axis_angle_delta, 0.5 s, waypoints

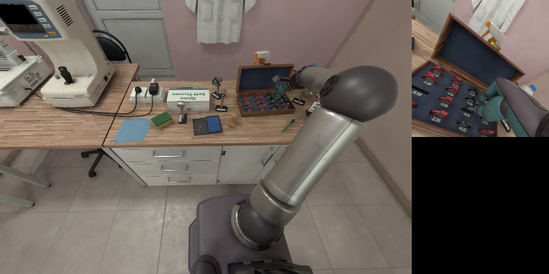R 635 -259 87, 8 0 -100, 99 -9 8, 0, tips 15 40 125, 17 52 126, 6 44 67, -10 41 59, -21 41 54. Base. Head -3 54. Camera 15 148 606, 58 -3 -81, -5 -100 0

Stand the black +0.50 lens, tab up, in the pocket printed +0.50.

position: 0.0 0.0 -1.0; rotation: -0.56 0.24 -0.79 1.3; thumb: 0.2 0.8 -0.3; index: 0.1 -0.7 -0.2; middle: 0.0 0.0 0.0; ring: 0.0 0.0 0.0; little: 0.0 0.0 0.0
base: 0.0 0.0 0.0
